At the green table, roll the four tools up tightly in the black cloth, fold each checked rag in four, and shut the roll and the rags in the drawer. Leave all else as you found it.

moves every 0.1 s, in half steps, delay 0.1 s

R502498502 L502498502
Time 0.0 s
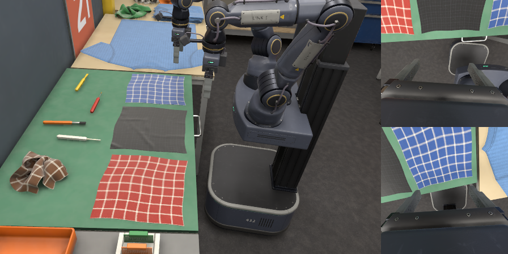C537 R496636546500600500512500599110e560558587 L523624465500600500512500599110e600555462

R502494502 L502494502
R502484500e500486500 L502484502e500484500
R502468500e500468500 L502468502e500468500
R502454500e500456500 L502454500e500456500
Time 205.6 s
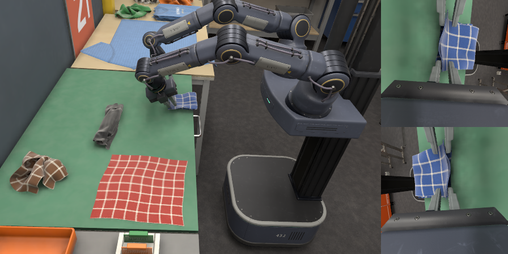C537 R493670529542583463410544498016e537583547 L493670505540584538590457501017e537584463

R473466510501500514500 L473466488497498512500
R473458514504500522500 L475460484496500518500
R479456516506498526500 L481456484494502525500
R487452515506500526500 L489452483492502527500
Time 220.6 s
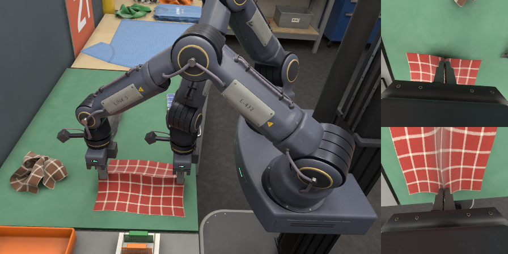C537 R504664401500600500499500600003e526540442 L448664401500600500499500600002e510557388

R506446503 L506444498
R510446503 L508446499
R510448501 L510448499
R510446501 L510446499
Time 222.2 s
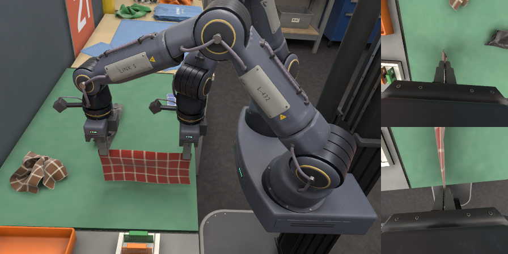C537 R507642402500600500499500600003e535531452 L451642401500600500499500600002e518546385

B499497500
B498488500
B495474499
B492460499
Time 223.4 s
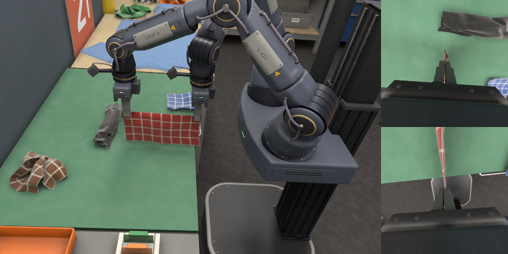C537 R516642451500600500500500600003e545531504 L460642451500600499500501600002e527546436

B497482500
hold
hold
hold
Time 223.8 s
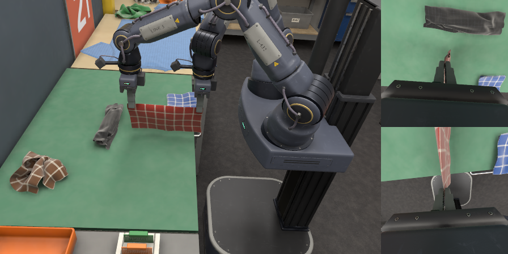C537 R517642458500600500500500600003e545531508 L461642457500600500500500600002e528546441

hold
hold
hold
hold
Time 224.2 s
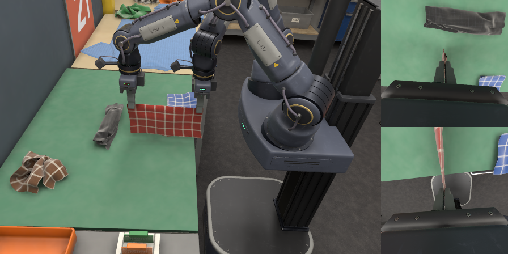C537 R517642458500600500500500600003e545531508 L461642457500600500500500600002e528546441

hold
hold
hold
hold
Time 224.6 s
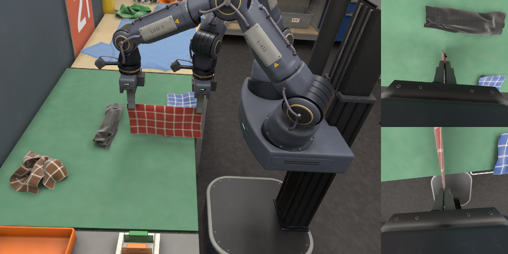C537 R517642458500600500500500600003e545531508 L461642457500600500500500600002e528546441

hold
hold
hold
hold
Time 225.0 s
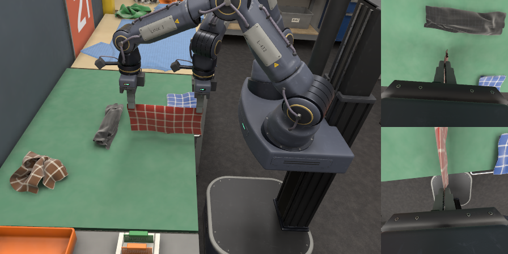C537 R517642457500600500500500600003e545531508 L461642457500600500500500600002e528546441

hold
hold
hold
hold
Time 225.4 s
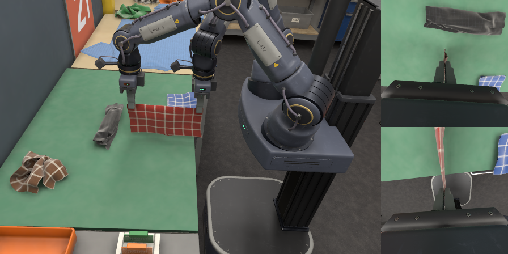C537 R517642457500600500500500600003e545531508 L461642457500600500500500600002e528546441

hold
hold
hold
hold
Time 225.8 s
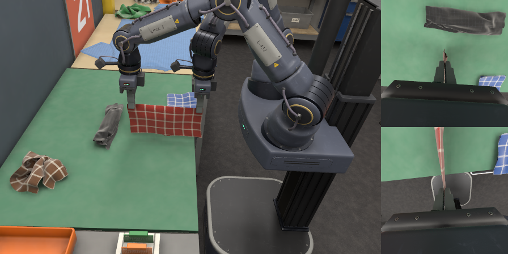C537 R517642457500600500500500600003e545531508 L461642457500600500500500600002e528546441

hold
hold
hold
hold
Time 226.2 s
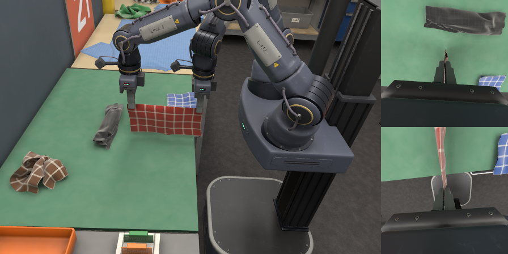C537 R517642457500600500500500600003e545531508 L461642457500600500500500600002e528546441

hold
hold
hold
hold
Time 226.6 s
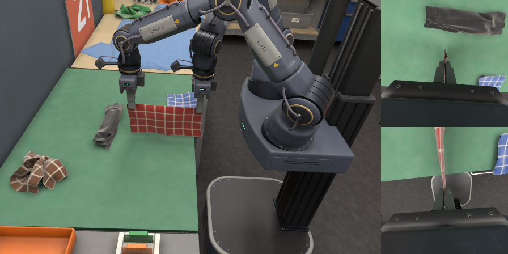C537 R517642457500600500500500600003e545531508 L461642457500600500500500600002e528546441

hold
hold
hold
hold
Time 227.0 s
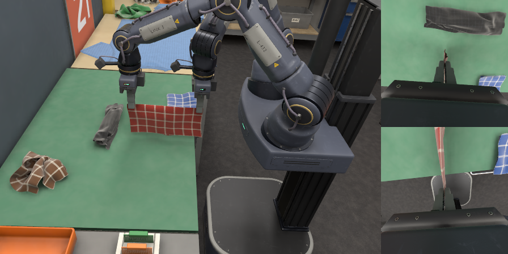C537 R517642457500600500500500600003e545531508 L461642457500600500500500600002e528546441

R506516505486500499500 L506516503486500501500
R509532509472498500500 L509532509472498500500
R509540517468498501500 L509540517468498501500
R507536517472500500500 L507536517474498500500
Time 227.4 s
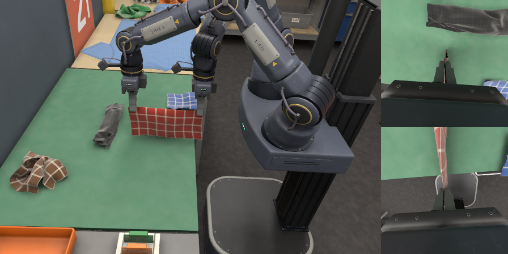C537 R518648459500599486499514599003e543531514 L462648459500599485499515599002e528550450

R506534520476500500500 L505536518478500500500
R502534524480500500500 L504534522480500500500
R502534526482500500500 L500534526482500502500
R502534526484500499500 L500534526484500501500
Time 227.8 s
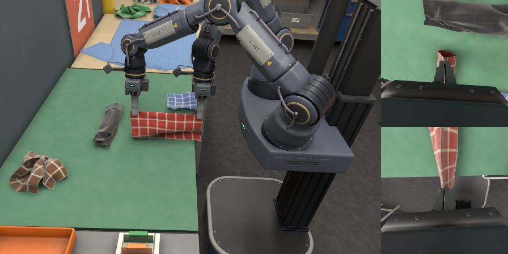C537 R518655464501596471499529596003e537535522 L462655463500596471499529596002e527558460

R502532526484500501500 L502532526484500499500
R500530528484500501500 L502530528484502499500
R501530532484500499500 L503530532484500501500
R501528534486500499500 L501528532486500501500
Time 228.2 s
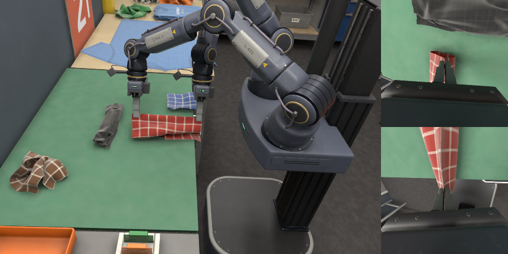C537 R518662470500592461499539592003e530541532 L462662469500592460499540592002e526568469

R501526534486500499500 L501524534486500499500
R503524534486500501500 L501524534488500499500
R501524534486500501500 L501524534488500501500
R501522534488500501500 L501522534488500501500
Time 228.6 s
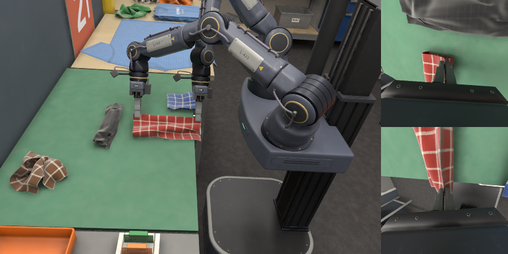C537 R518667477500588452499548588003e525549546 L462667477501588452499548588002e525580475

R501520538490500499500 L501520538490500501500
R502516542492500499500 L501516538492500499500
R502514542 L501512540494500501500
R501512540496500500500 L501510540494500501500
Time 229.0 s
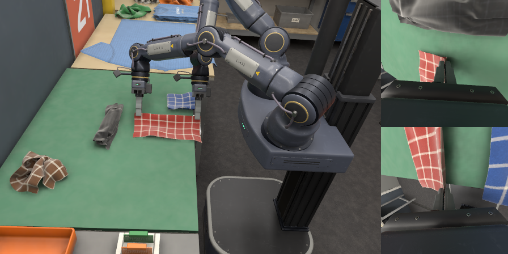C537 R518671486501585447499553584003e526557561 L462671485501585447499553585002e524593478

R502506524 L502506524
hold
hold
L502498498
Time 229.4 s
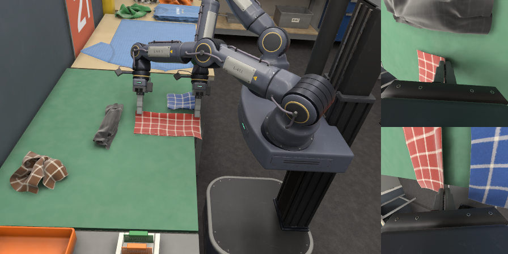C537 R518672489501584446499554584003e528559566 L462672488501584445499555584002e524599478

hold
hold
R502500496
hold
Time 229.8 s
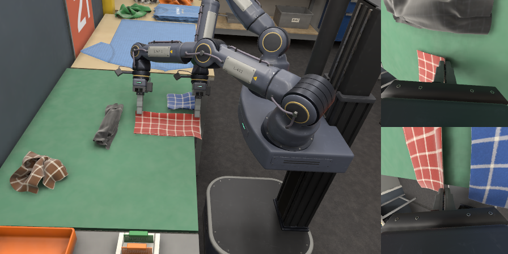C537 R518672489501584446499554584003e528559565 L462672488501584445499555584002e524599478

hold
hold
R502498500500500500515 L502498498500500500514
R502498500500500500513
hold
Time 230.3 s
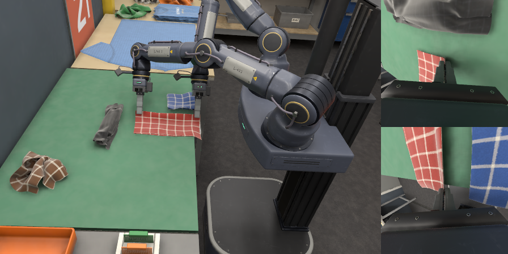C537 R518672489501584446499554584003e528559565 L462672488501584445499555584002e524600478

hold
hold
L504498498
hold
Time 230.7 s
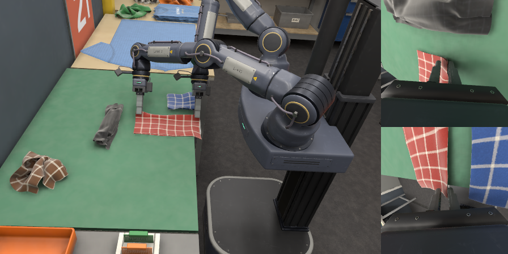C537 R518672489501584446499554584016e528559566 L462672488501584445499555584016e524600478

hold
R502496500 L502494500502500500500
R501478512504500500500 L501476512506500499500
R500458526508500499500 L502454524510500499500
